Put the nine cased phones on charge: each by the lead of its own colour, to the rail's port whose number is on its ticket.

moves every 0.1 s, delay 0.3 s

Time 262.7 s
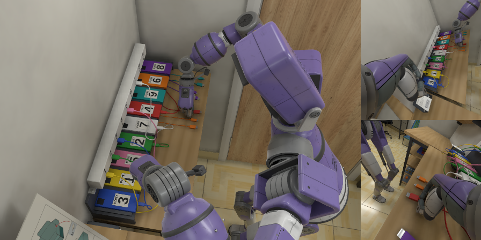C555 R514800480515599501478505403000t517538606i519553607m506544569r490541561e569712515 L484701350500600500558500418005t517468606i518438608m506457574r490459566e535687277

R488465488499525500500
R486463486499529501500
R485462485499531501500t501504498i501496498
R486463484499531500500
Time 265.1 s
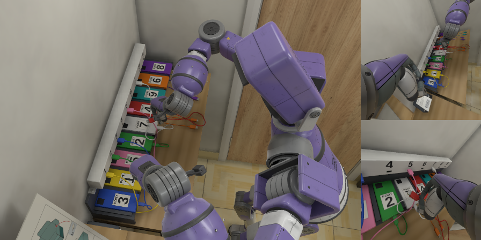C555 R479765444488599495458500591000t517539606i519552608m506545563r490543556e528705490 L483701350500600500558500418005t517468606i518438608m506457574r490459566e535687277

R481503492500522500500e485491466
R481503496500518500500e489494471
R482502500500514500500e493499478
R483502502500510501500
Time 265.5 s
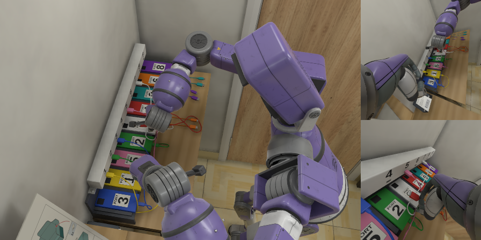C555 R472767438486599502501498600000t517539606i520552608m506545563r490543556e517701472 L483701350500600500558500418005t517468606i518438608m506457574r490459566e535687277

R488503502500507501500
R493501501
R497500500500501500500t502511494i501491494r500501499
R499500500t502507497i501494497
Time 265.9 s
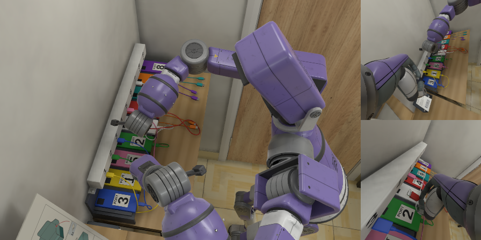C555 R463768438487599505525498597000t517539606i520552608m506545563r490543556e513701461 L483701350500600500558500418005t517468606i518438608m506457574r490459566e535687277

hold
hold
hold
hold
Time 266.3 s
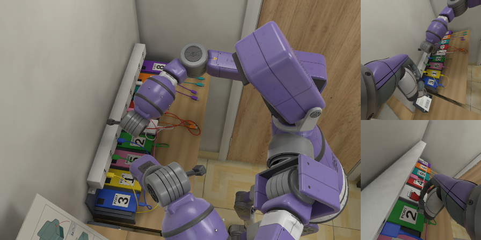C555 R462768438487599505527498596000t517539607i521552608m506545563r490543555e513701460 L484701350500600500558500418005t517468606i518438608m506457574r490459566e535687277

hold
hold
hold
hold
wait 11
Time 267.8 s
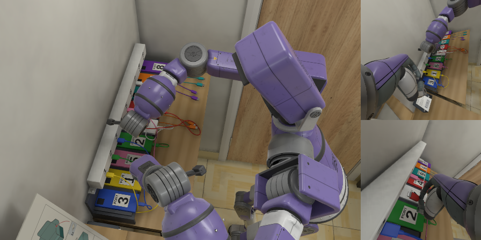C555 R462768438487599505526498596000t517539607i520552608m506545563r490544555e513701460 L483701350500600500558500418005t517468606i518438608m506457574r490459566e535687277

hold
R500501500500501501500
R500502499499502501500
R500503498498505503500
R499504498498507504500
R498504498498506504500
R496504498499505503500
R495502500
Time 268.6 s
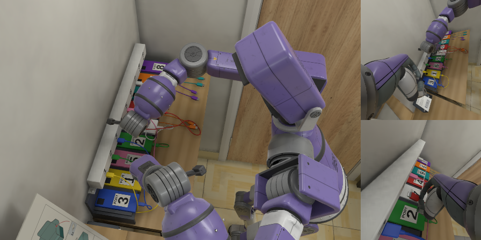C555 R462769437485599504530500595000t517539607i520552608m506545563r490544555e513702460 L483701350500600500558500418005t517468606i518438608m506457574r490459566e535687277

R495501501
R497500501500500501500
R499500500
hold
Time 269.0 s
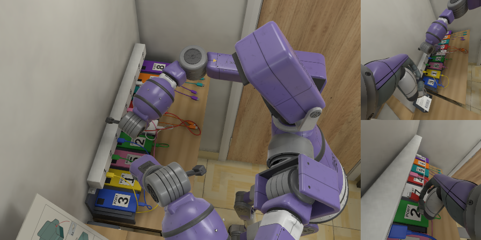C555 R460770437481598504537503593000t517539607i520552608m506545563r490544555e512704459 L483701350500600500558500418005t517468606i518438608m506457574r490459566e535687277

hold
hold
hold
hold
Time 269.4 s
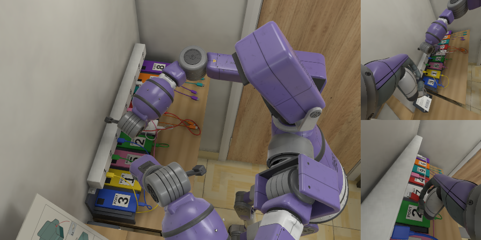C555 R459770437480598504537503593000t517539607i520552608m506545563r490544555e512704459 L484701350500600500558500418005t517468606i518438608m506457574r490459566e535687277

hold
hold
hold
hold
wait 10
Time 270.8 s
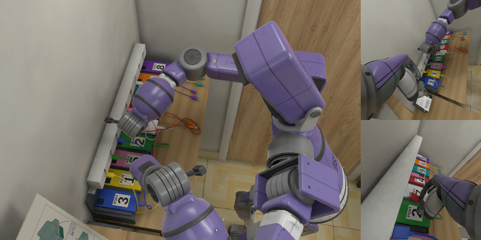C555 R459770437480598504537503593000t517539607i520552608m506545563r490544555e512704459 L483701350500600500558500418005t517468606i518438608m506457574r490459566e535687277

hold
R499501500499500500500
R498502501
R497501501499500500500
R496500501
R496500500
R498500501
R499500500
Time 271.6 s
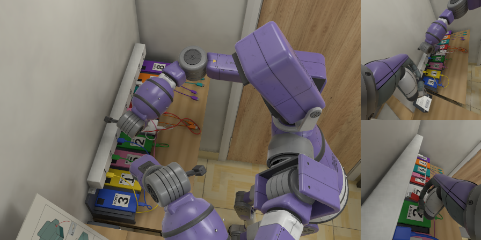C555 R459771437481598503537504593000t517539607i520552608m506545563r490544555e512704459 L483701350500600500558500418005t517468606i518438608m506457574r490459566e535687277

R499500499
hold
R499499500
R499498501
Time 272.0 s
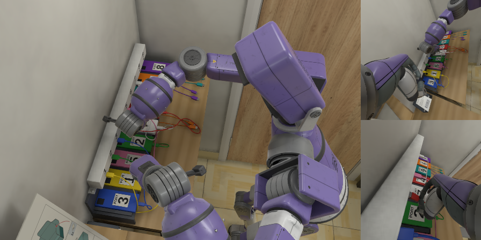C555 R458771438480598503537505593000t517539607i520552608m506545563r490544555e512704458 L483701350500600500558500418005t517468606i518438608m506457574r490459566e535687277

R499496500
R500494499t502509495i500492495
R500494499t502510494i501490494r500500501
R499494500t503512493i501489493
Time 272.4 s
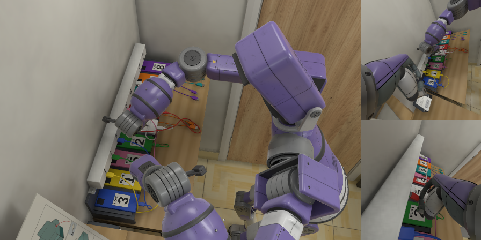C555 R458771437481598503537505593000t517539607i520552608m506545563r490544555e512704458 L484701350500600500558500418005t517468606i518438608m506457574r490459566e535687277

R499494500t503513492i501488492
R500494500t504515491i503487491
R500493500t504515490i503486490
R499494500
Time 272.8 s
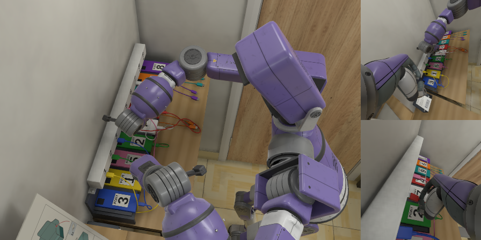C555 R458769437481598503537505593000t515539607i519552608m506545563r490544556e512703458 L484701350500600500558500418005t517468606i518438608m506457574r490459566e535687277

R499494500
R499495500
hold
hold
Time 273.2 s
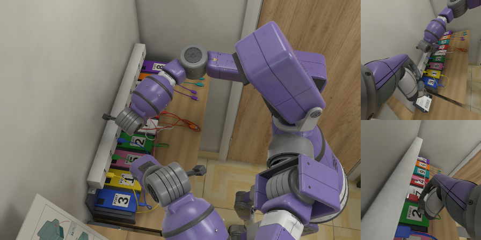C555 R458766437481598503537505593000t515539607i519552608m506545563r490544556e512702459 L484701350500600500558500418005t517468606i518438608m506457574r490459566e535687277

hold
hold
hold
hold
hold
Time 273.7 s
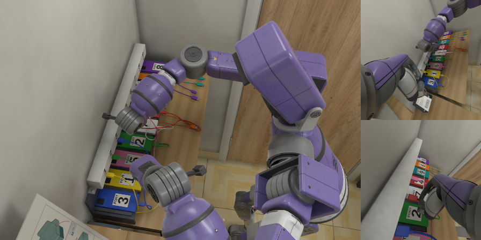C555 R458765436481598503537505593000t516539607i519552608m506545563r490544556e512702459 L484701350500600500558500418005t517468606i518438608m506457574r490459566e535687277

hold
hold
hold
hold
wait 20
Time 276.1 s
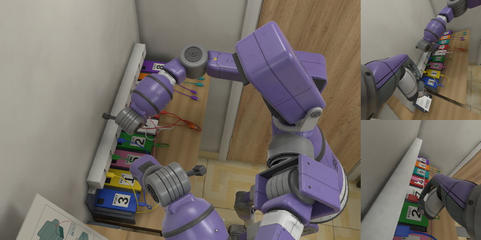C555 R458765436481598503537505593000t516539607i519551608m506545563r490544556e512702459 L484701350500600500558500418005t517468606i518438608m506457574r490459566e535687277

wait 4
R498500502500501500500
R497500502
R495499502
R493499502
R491500503
R489500503
R489500503
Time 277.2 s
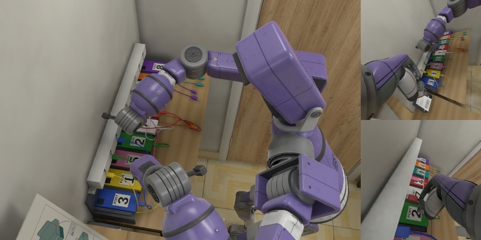C555 R458765437481598503537505593000t515539607i519552608m506545563r490544556e512702458 L484701350500600500558500418005t517468606i518438608m506457574r490459566e535687277

R488499503
R487500503
R487500503
R488501503
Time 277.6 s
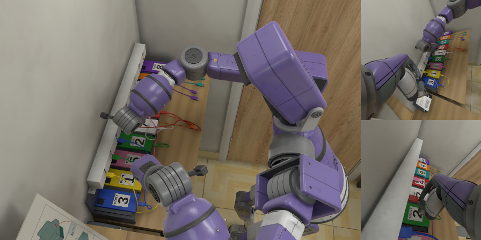C555 R457765437481598503537505593000t513540607i519552608m506545563r490544556e512702457 L484701350500600500558500418005t517468606i518438608m506457574r490459566e535687277

R486500504
R484500504
R482500504
R496501501500500500500
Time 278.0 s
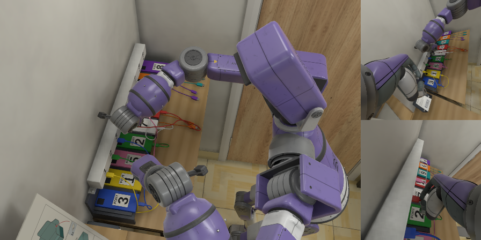C555 R455765437481598503537505593000t511540606i519552608m506545563r490544556e512703456 L484701349500600500558500418005t517468606i518438608m506457574r490459566e535687277

R495503501
R494503500500500498500
hold
hold
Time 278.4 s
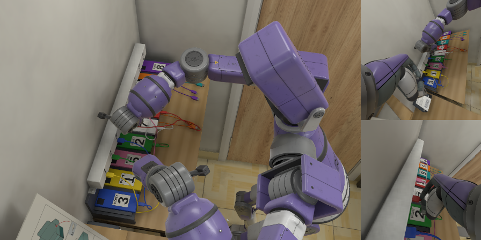C555 R455765437481598503537504593000t511540606i519553608m506545563r490544556e512703456 L484701349500600500558500418005t517468606i518438608m506457574r490459566e535687277

hold
R498501500
hold
hold
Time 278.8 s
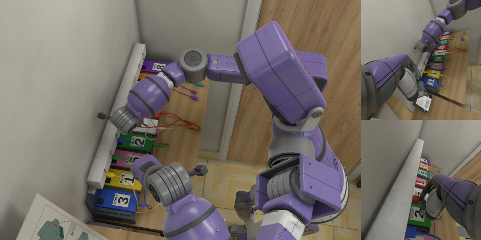C555 R455766437482598503538504593000t511541606i519553608m506545563r490544556e512703455 L484701350500600500558500418005t517468606i518438608m506457574r490459566e535687277

R497501500
R499500500
hold
hold
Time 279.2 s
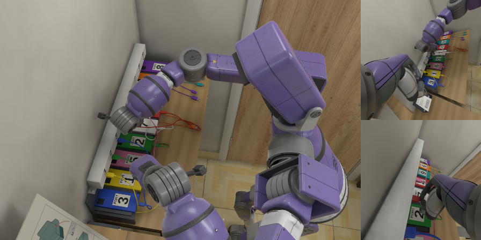C555 R456766437482598503537504593000t511540606i519553608m506545563r490544556e512703456 L484701350500600500558500418005t517468606i518438608m506457574r490459566e535687277

hold
R500500500
hold
hold
hold
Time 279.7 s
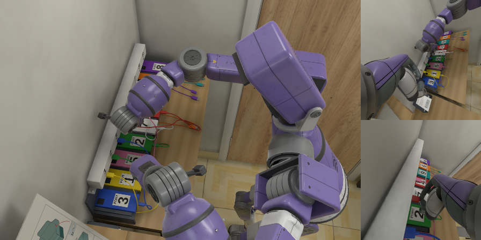C555 R456766437482598503537504593000t512540606i519552608m506545563r490544556e512703456 L484701350500600500558500418005t517468606i518438608m506457574r490459566e535687277

hold
R497501500t507512493i502489492m500500501r500499501
R495502500t506503497i500498497m500499506r500498504
R494502500t505495500i499507499m500501508r500496507
Rt505493500i499509500m500499509r500498507
R496501501t506493501i499508500r500499506
Rt505493502i499506501m500499504
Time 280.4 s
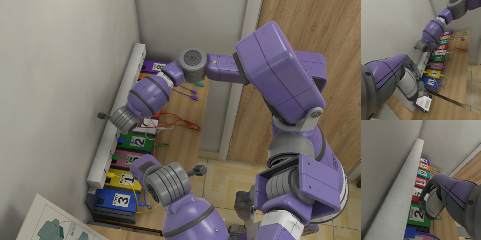C555 R456766437482598503537504593000t512540606i519552608m506544564r490542557e512703456 L484701350500600500558500418005t517468606i518438608m506457574r490459566e535687277

Rt506493503i499502501r500500502
Rt507494503i500499501
R497500499t507494503i500498500
R498500499t507495502
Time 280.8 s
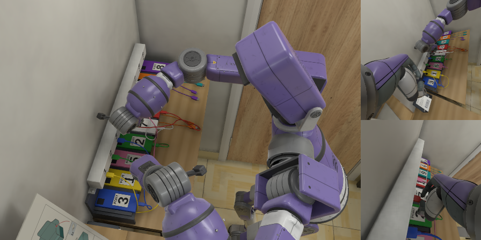C555 R455766437482598503537504593002t514535604i518562607m506543573r490540565e512703455 L484701350500600500558500418005t517468606i518438608m506457574r490459566e535687277

R499498500t508495502
R501495500t507495503
R503492500500498500500t507496503
R507491501500494499500t503499501
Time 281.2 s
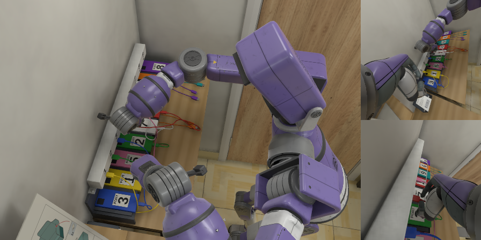C555 R455766437482598503537504593004t516533605i518561608m507543574r490540566e512703456 L484701350500600500558500418005t517468606i518438608m506457574r490459566e535687277

R513494504500486499500t497503499
R517499507500477499500t495504498
R519505510500469498500e515490539
R521508511500463498500e519490543
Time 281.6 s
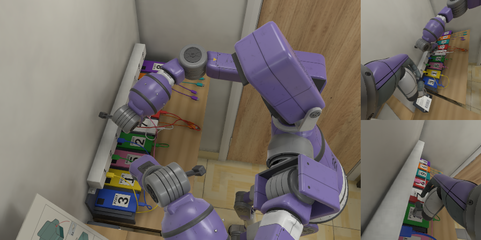C555 R457763437482598502533504594009t523529608i518561608m507543574r490540566e512701459 L483701349500600500558500418005t517468606i518438608m506457574r490459566e535687277

R523510513501459498500e524492545
R524509513501459498500e528494545
R523506512501459498500e532493544
R524506512501459498500e536495543
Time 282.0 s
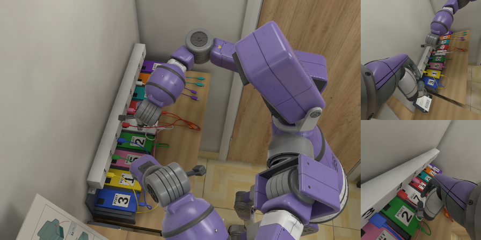C555 R467765441486599494481503598005t518532606i518561608m507543574r490540566e521697480 L483701350501600500558500418005t517468606i518438608m506457574r490459566e535687277

R523502512501459499500e541495541
R524501512501458499500e546497539
R524501512501458500500e550499537
R523501512502459500500e549500531
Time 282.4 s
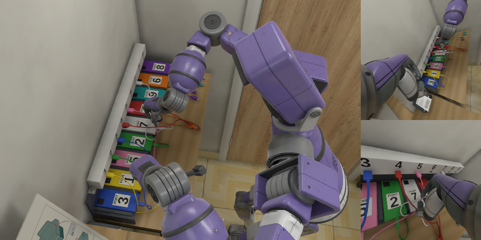C555 R476768446492599490434503575005t518532606i518561608m507543574r490540566e532695493 L483701350500600500558500418005t517468606i518438608m506457574r490459566e535687277

R523503512502458500500e549505526
R522505511501458500500e544508519
R521509512501461500500
R519510511501465501500
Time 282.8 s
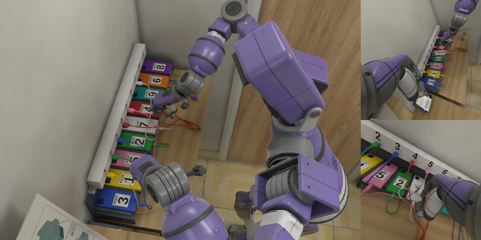C555 R486768451499599490402502521005t518532606i518561608m507543574r490540566e553694509 L483701350501600500558500418005t517468606i518438608m506457574r490459566e535687277

R518511509501467501500
R517513509501468501500
R515513509501470501500e511512503
R515516508501473501500e507515502
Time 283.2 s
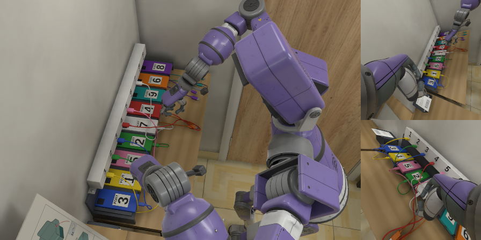C555 R496771455504600493407501464005t518532606i518561608m507543574r490540566e569696515 L484701350500600500558500418005t517468606i518438608m506457574r490459566e535687277

R513518506500477501500
R509518504500483501500
R504514502500491501500
R502511500
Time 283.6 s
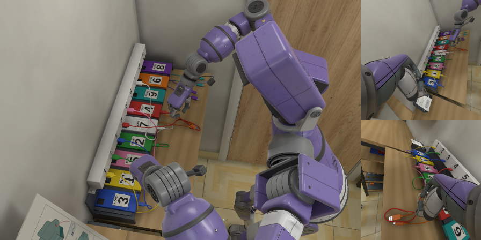C555 R504778460505600496434500425005t518532606i518561608m507543574r490540566e573701516 L484701350500600500558500418005t517468606i518438608m506457574r490459566e535687277

R501506500
hold
hold
hold
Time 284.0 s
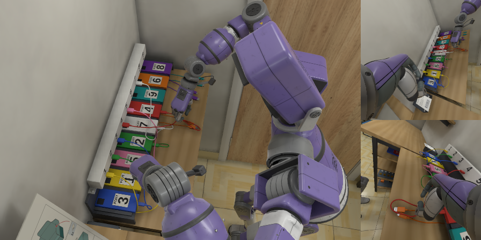C555 R505784460504600496443499418005t518532606i518561608m507543574r490540566e572703516 L483701350500600500558500418005t517468606i518438608m506457574r490459566e535687277

R501501499501499500500t500499500i500502500
R503503498502499501500
R508508495503499502500e505506501
R512512493505498504500t500499500
R514515492506498505500
